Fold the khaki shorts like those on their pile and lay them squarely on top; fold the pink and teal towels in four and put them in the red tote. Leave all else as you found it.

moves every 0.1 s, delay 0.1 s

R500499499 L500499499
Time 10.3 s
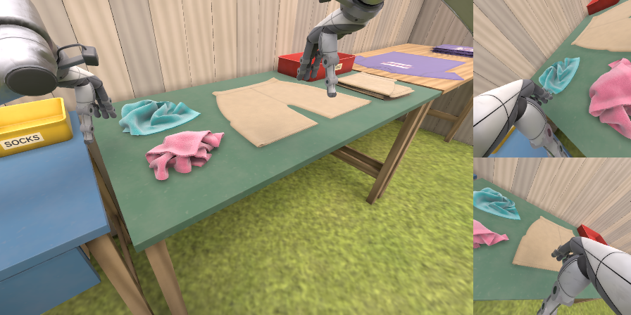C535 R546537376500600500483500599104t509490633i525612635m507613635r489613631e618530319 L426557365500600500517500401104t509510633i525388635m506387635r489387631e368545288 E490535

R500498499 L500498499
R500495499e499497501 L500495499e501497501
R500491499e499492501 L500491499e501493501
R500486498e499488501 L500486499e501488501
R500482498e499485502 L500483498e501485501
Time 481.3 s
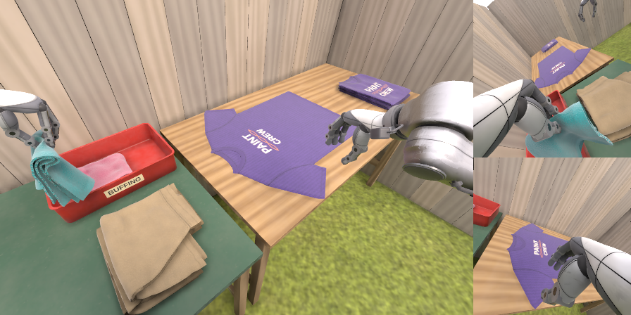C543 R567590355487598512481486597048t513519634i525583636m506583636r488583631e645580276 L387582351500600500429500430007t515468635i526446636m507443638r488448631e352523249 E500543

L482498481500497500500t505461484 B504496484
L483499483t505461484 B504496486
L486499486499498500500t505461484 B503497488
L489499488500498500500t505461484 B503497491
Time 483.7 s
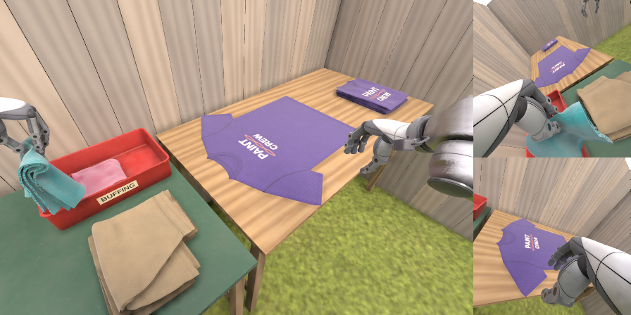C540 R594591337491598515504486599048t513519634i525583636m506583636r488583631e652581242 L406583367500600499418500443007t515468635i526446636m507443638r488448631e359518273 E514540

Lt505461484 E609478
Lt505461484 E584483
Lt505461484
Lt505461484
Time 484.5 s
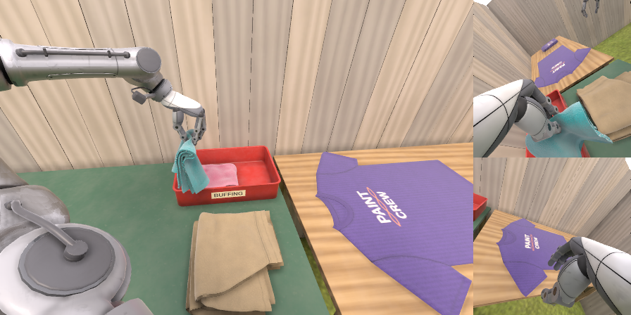C535 R629593289497598517544486589048t513519634i525583636m506583636r488583631e643582179 L470585394500600499402500481007t515468635i526446636m507443638r488448631e389520326 E538536

Lt505461484
Lt505461484
L500499500t505461484
L499499505t505461484
L498499512500501500500t505461484
L497499519t505461484
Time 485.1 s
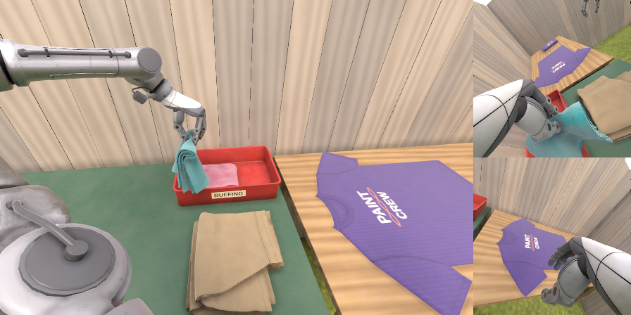C535 R629593289497598517544486589048t513519634i525583636m506583636r488583631e643582179 L470585396500600499402500482007t515468635i526446636m507443638r488448631e390521328 E538535

L496499523501502500500t505461484
L495499527501502500500t505461484
L495500528t505461484
L495500528500502500500t505461484
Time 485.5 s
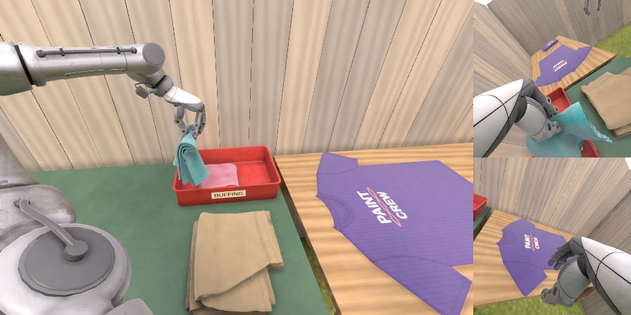C535 R629593289497598517544486589048t513519634i525583636m506583636r488583631e643582179 L468585406500600499401500483007t515468635i526446636m507443638r488448631e394525335 E538535

L495501526t505461484
L496501524501502500500t505461484
L496501522501502501500t505461484
L496502521501502501500t505461484
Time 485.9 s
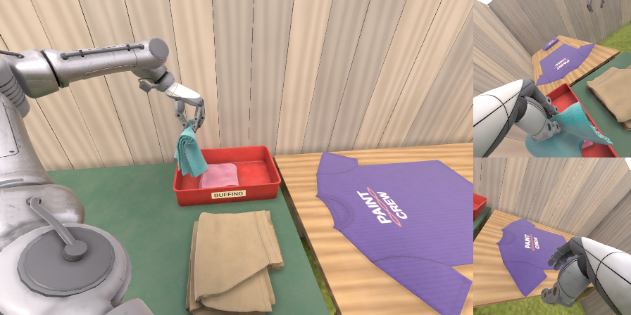C535 R629593289497598517544486589048t513519634i525583636m506583636r488583631e643582179 L466586419500600499401500486007t515468635i526446636m507443638r488448631e399531342 E538535

L496505520t505461484
L496510519501501500500t505461484
L496516518t505461484
L497523517501502500500t505461484
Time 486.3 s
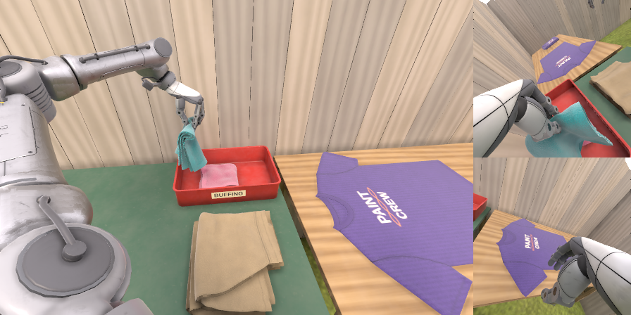C535 R629593289497598517544486589048t513519634i525583636m506583636r488583631e643582179 L464591428500600500401500488007t515468635i526446636m507443638r488448631e405536348 E538535

L498526513t505461484
L499527507500501501500t505461484
L499527502t505461484
L501527499501500502500t505461484e505510505
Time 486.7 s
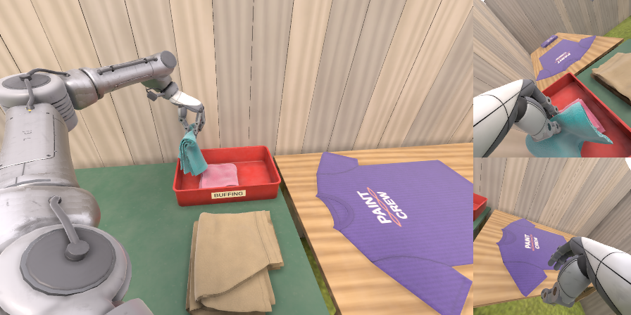C535 R629593289497598517544486589048t513519634i525583636m506583636r488583631e643582178 L463603432500600499401500489007t515468635i526446636m507443638r488448631e409542351 E538535

L503527499501500502500t505461484e507508506
L505525499500501502500t505461484
L508525499500501503500t505461484
L512524500500500505500t505461484
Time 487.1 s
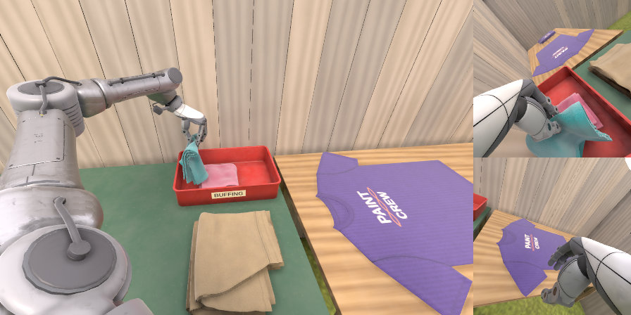C535 R629593289497598517544486589048t513519634i525583636m506583636r488583631e643582179 L465615432496600499401496489007t515468635i526446636m507443638r488448631e411546354 E538535

L516522500500500506500t505461484
L520520500500500506500t505461484
L522519501500500506500t505461484
L522518501500501506500t505461484
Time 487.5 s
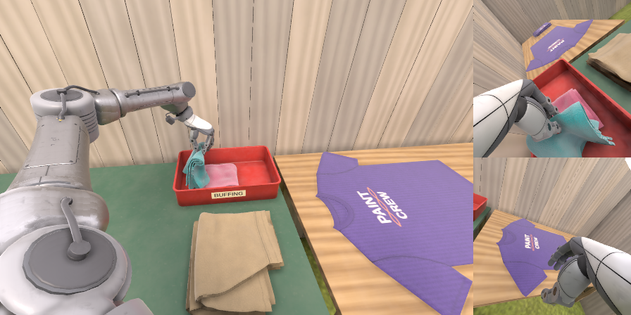C535 R629593289497598517544486589048t513519634i525583636m506583636r488583631e643582178 L471623433489599499401489489007t515468635i526446636m507444638r488448631e417551357 E538535

L522519501500501507500t505461484
L523517501500500508500t505461484
L524517500500500508500t505460484
L523517501500500508500t505460484
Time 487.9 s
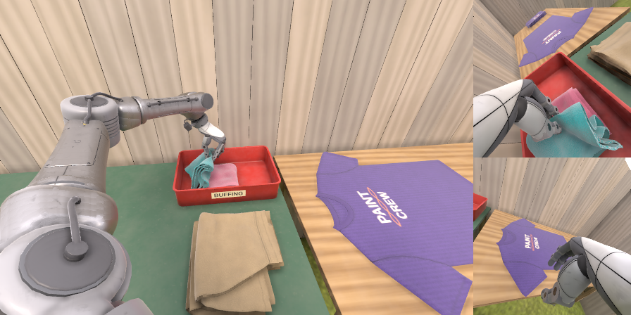C535 R629593289497598517544486589048t513519634i525583636m506583636r488583631e643582178 L481631434479598498403478489007t515468635i526447635m507444638r488448631e427555362 E538535

L523518501499500508500t505460484e534510510
L523518501499500508500t505460484
L523518501500501508500t505460484
L521519501500501508500t505460484
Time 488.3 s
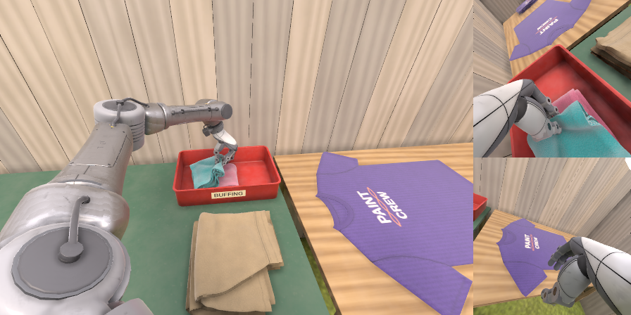C535 R629593289497598517544486589048t513519634i525583636m506583636r488583631e643582178 L490639435468595496406467490007t515469636i526447635m507444638r488448631e441560365 E538535

L520518501500500507500t505459483
L518517500500500506500t505459483
L514514499500500505500t505459483
L510510500500500504500t505459483
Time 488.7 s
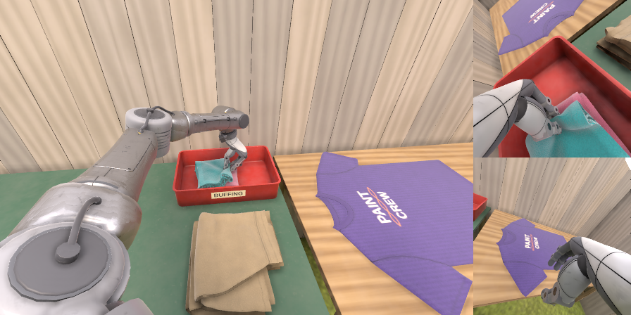C535 R629593289497598517544486589048t513519634i525583636m506583636r488583631e643582178 L498648436458591495410458490007t515469636i526448635m507445638r488448631e453566367 E538535

L506506500t505459483
Lt505459483
L500500498501500501500t505459483
Lt505459483
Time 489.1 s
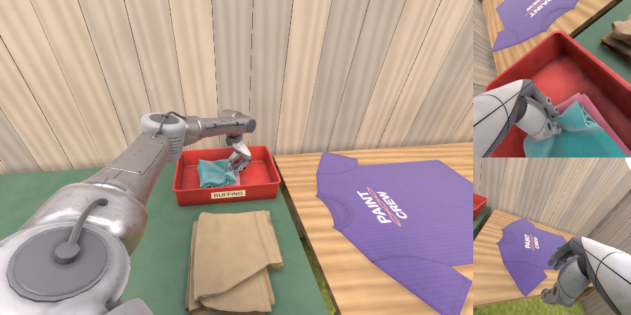C535 R629593289497598517544486589048t513519634i525583636m506583636r488583631e643582178 L499650436456590495411456490006t515469636i526448635m507445638r488448631e457567367 E538535

Lt505459483
Lt505459483
Lt505459483
Lt505459483
Lt505459483
Lt505459483
Lt505459483
Lt505459483
Lt505459483
Lt505459483
Lt505459483
L501498499t505459483
L502498499500500501500t505459483
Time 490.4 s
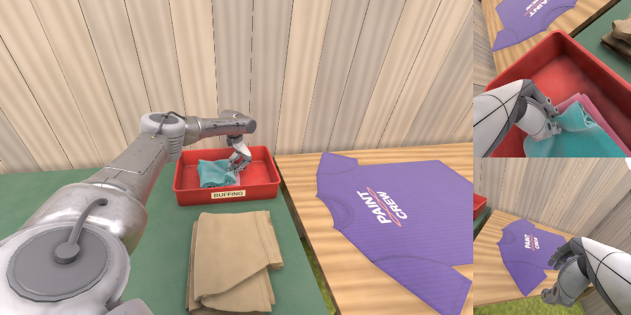C535 R629593289497598517544486589048t513519634i525583636m506583636r488583631e643582178 L500650436456590495411456490006t515469636i526448635m507445638r488448631e457567367 E538535

L504498499t505459483
L505498499499500502500t505459483
L506498499t505459483
L507498499500500502500t505459483
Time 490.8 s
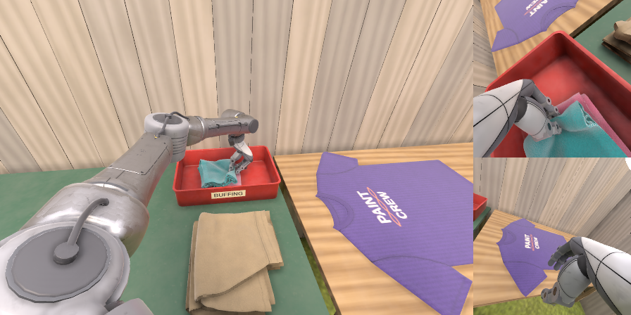C535 R629593289497598517544486589048t513519634i525583636m506583636r488583631e643582178 L501650436454589494412454490006t515469636i526448635m507445637r488448631e461568367 E538535

L507499499t505459483
L505499499500500502500t505459483
L504500498t505459483
Lt505459483
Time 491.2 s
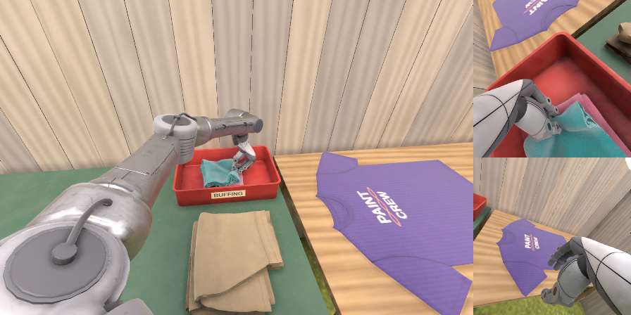C535 R629593289497598517544486589048t513519634i525583636m506583636r488583631e643582178 L504650437453588494413452490006t515469636i526448635m507445637r488448631e466568367 E538535

Lt505459483
Lt505459483
Lt505459483
Lt505459483
L500499499t505459483
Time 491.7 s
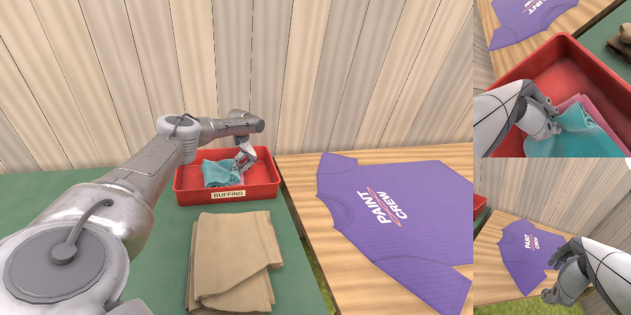C535 R629593289497598517544486589048t513519634i525583636m506583636r488583631e643582178 L504650437452588494413452490006t515469636i526448635m507445637r488448631e466568367 E538535

Lt505460484
L497498498t504468489i496511495m499508495r500495501
L494497497501500499500t501488496i500493500m500490500r500485501
L494498497t499506499i501478501m500480498r500472502
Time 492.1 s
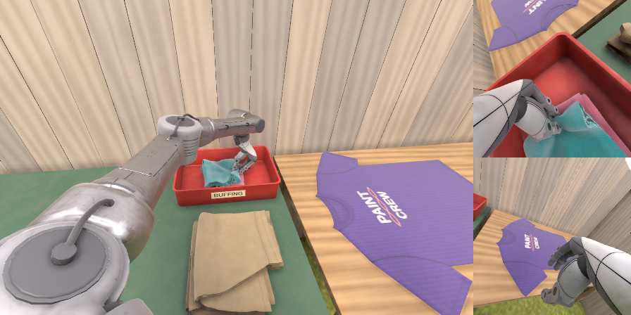C535 R629593289497598517544486589048t513519634i525583636m506583636r488583631e643582178 L504650437453588495412453490009t515468635i526445636m507442637r488443632e464568367 E538535

L496498498500500498500t498510499i499478501m500483499r500480500
L500498498500500496500t498512499i498481499m500485497r500491499
L501498499501500495500t499507499i498490499m500492499r500496498
L501498499501500494500t500501500i499497499m500496500
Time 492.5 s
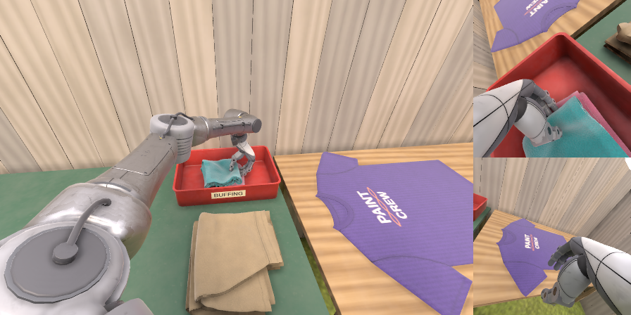C535 R629593289497598517544486589048t513519634i525583636m506583636r488583631e643582178 L503650437457590496410457490041t514478634i525421636m507421635r488424632e460568367 E538535

L500499498501500494500m500500501
L500499498501500494500
L501498499501500494500m500501500
L503498499500500494500
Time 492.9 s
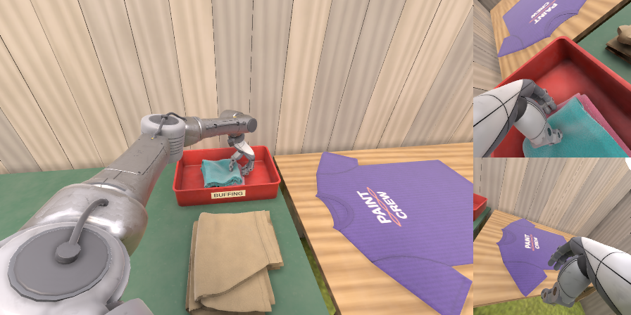C535 R629593289497598517544486589048t513519634i525583636m506583636r488583631e643582178 L504650437464593497407464490040t514478634i525421635m507421636r488421631e456568367 E538535

L502498499500500495500
L502498499500500496500
L502498498501500496500
L503497498501500496500e501498501
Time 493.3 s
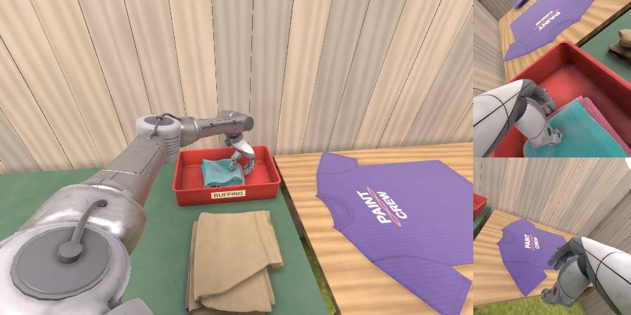C535 R629593289497598517544486589048t513519634i525583636m506583636r488583631e643582178 L506649437471595497405470490040t514478634i525421635m507421636r488421631e453569366 E538535

L503496499
L505493499500500498500
L506491499500500498500
L505483499500500497500
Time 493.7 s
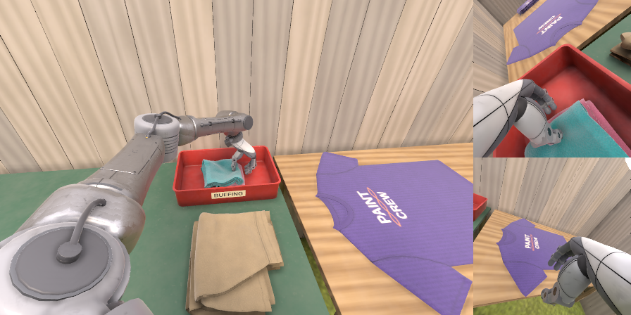C535 R629593289497598517544486589048t513519634i525583636m506583636r488583631e643582178 L508647437475597497404474490040t514478634i525421635m507421636r488421631e453567367 E538535

L502475499501500496500
L497468498501500495500
L494464497501500493500
L490463498501500492500
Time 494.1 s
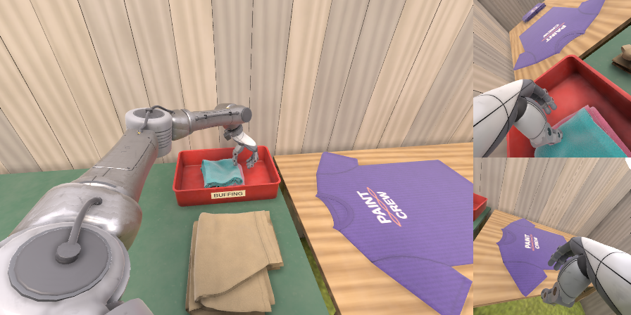C535 R629593289497598517544486589048t513519634i525583636m506583636r488583631e643582178 L508635437482598499402482489040t514478634i525421635m507421636r488421631e446561366 E538535

L487466498500500492500
L487472497500500492500
L488477497500500494500e484490496
L491486498500500496500e492493498
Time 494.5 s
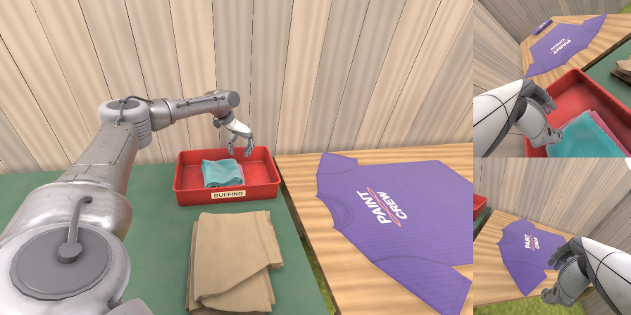C535 R629593289497598517544486589048t513519634i525583636m506583636r488583631e643582178 L504625436492600500401492489040t514478634i525421635m507421636r488421631e435556364 E538535

hold
L499498499
hold
hold
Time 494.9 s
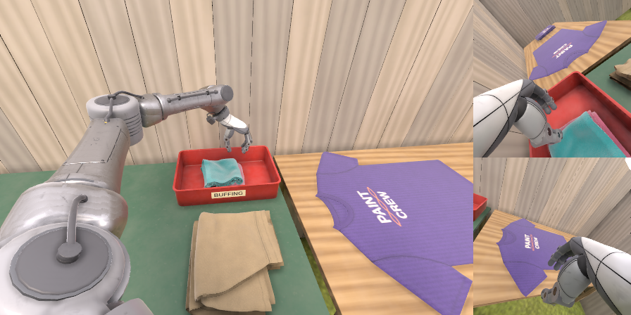C535 R629593289497598517544486589048t513519634i525583636m506583636r488583631e643582178 L503622436494600499401494489040t514478634i525421635m507421636r488421631e434555364 E538535

L500499498
hold
L500499497
hold
L500499498
hold
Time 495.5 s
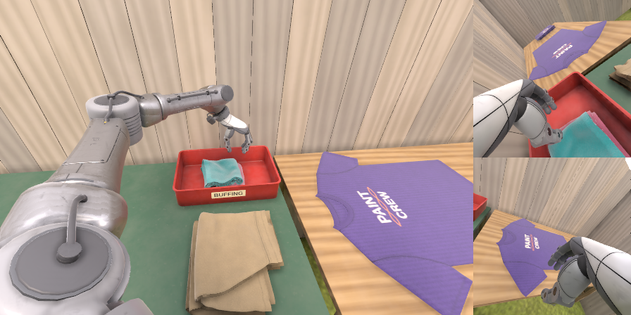C535 R629593289497598517544486589048t513519634i525583636m506583636r488583631e643582178 L503622436494600499401494489040t514478634i525421635m507421636r488421631e434555364 E538535

hold
L498500497t500502500i500498500m500497500r500498500
L496500496t499505500i500494500m500494500r500494500
L494501494t499509500i500491500m500491500r500491500
L493502492500500499500t498511500i500489500m500490500r500489500
L491504491t498511499i500489500m500489499r500489500
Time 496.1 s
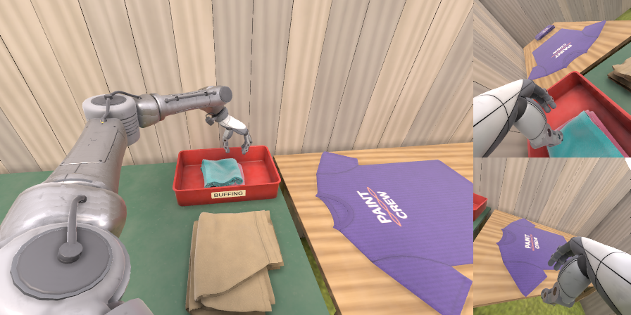C535 R629593289497598517544486589048t513519634i525583636m506583636r488583631e643582178 L501623434494600499401494489057t513486634i525412635m507412636r488412631e431554363 E538535

L490505490500500499500t498511499i500489500m500489500r500489500
L490506490500500499500t498511500i500489500m500489500r500489500
L490507490t499509500i500492500m500492500r500492500
L491508490500500499500
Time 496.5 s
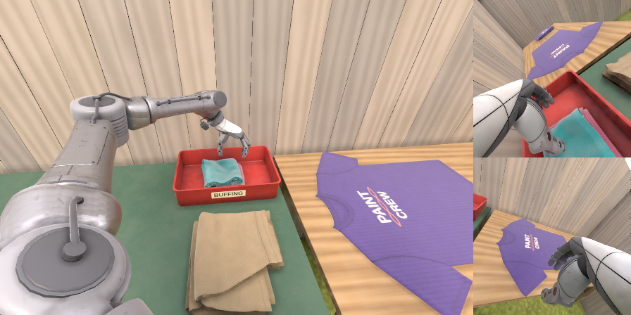C535 R629593289497598517544486589048t513519634i525583636m506583636r488583631e643582178 L497625431495600500401495489082t511498634i525400636m507400636r488399631e425555361 E538535

L491507491
L491508492500500499500
L493508492
L493509492500500499500
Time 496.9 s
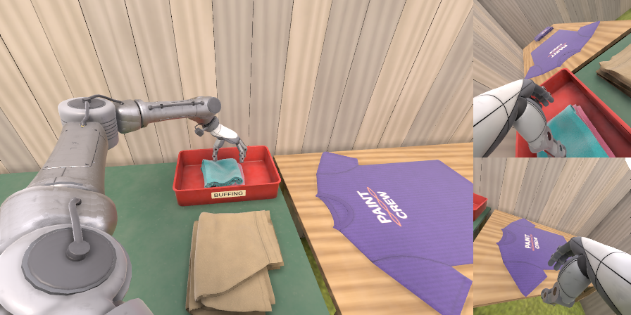C535 R629593289497598517544486589048t513519634i525583636m506583636r488583631e643582179 L493630427497600500401497489087t510501634i525397635m507397635r488397631e421555359 E538535

L493509493
L493511493
L494511493
L495511494
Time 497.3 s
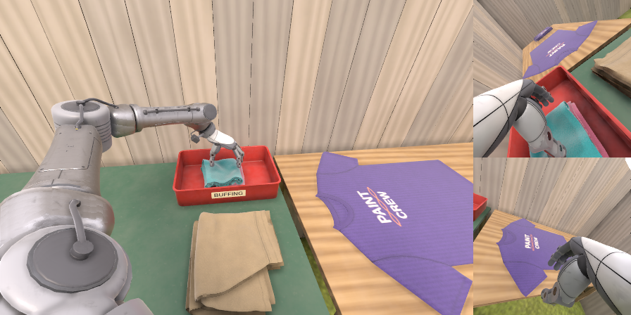C535 R629593289497598517544486589048t513519634i525583636m506583636r488583631e643582179 L491634425497600500401497489087t510501634i525397635m507397635r488397631e418556358 E538535

L496509495501500499500
L497506496
L497504497e503500502
hold
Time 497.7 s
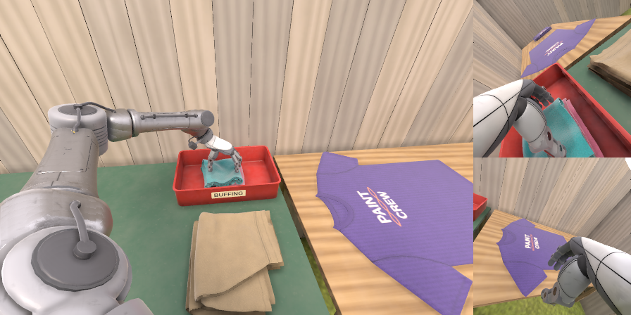C535 R629593289497598517544486589048t513519634i525583636m506583636r488583631e643582178 L489639424498600500401498489087t510501634i525397635m507397635r488397631e417557357 E538536

hold
L500500498
hold
L499500498t500502500i500498500m500498500r500498500
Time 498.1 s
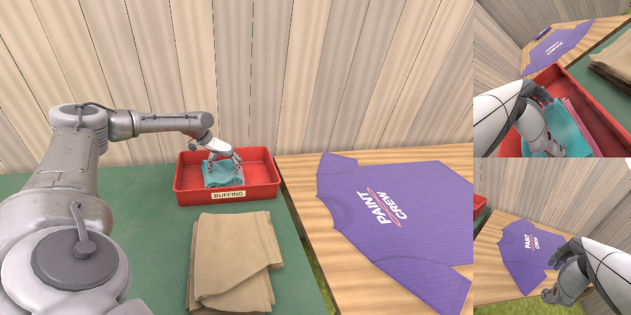C535 R629594289497598517544486589048t513519634i525583636m506583636r488583631e643583178 L489639424498600500401498489087t510501634i525397635m507397635r488397631e417557357 E538535

L499506498t499505500i500495500m500494500r500494500
L500513497t499508499i500493500m500491500r500492500
L500514497t499507499i500496500m500492500r500493500
L500511498500500500500i500496499r501495500
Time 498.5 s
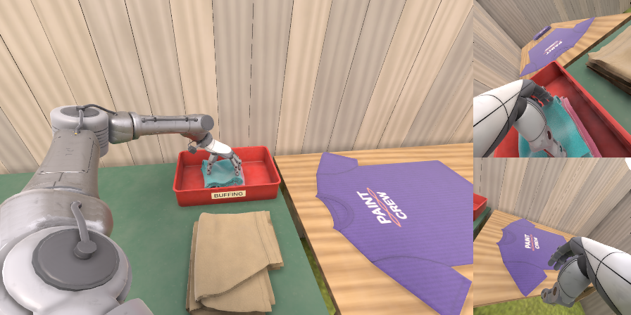C535 R629593289497598517544486589048t513519634i525583636m506583636r488583631e643583178 L489643423498600500401498489101t509507633i525391635m507390635r488390631e417560357 E538535

L500508498
L500507498r500499500
L500507499i500499500
L500506499
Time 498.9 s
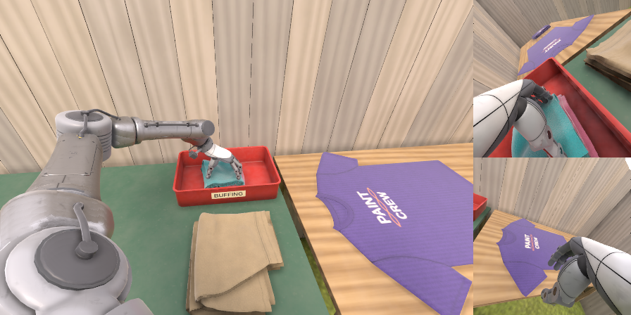C535 R629593289497598517544486589048t513519634i525583636m506583636r488583631e643583178 L489647423498600500401498489104t509510633i525388635m507387635r489386631e418562358 E538535

L500505499
L500504499
Lm499500500
hold
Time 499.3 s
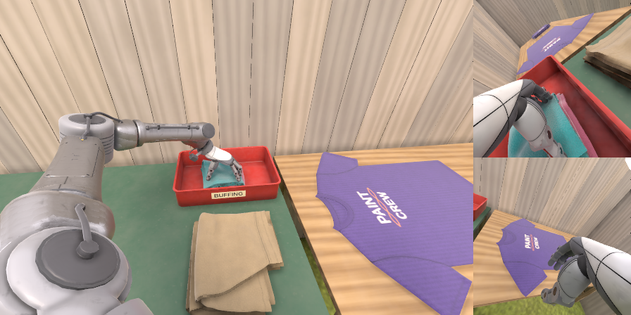C535 R629593289497598517544486589048t513519634i525583636m506583636r488583631e643583179 L489649423498600500401498489104t509510633i525387635m507387635r488387631e419563358 E538535

L499500498
hold
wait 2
L500501499
Lt500499500
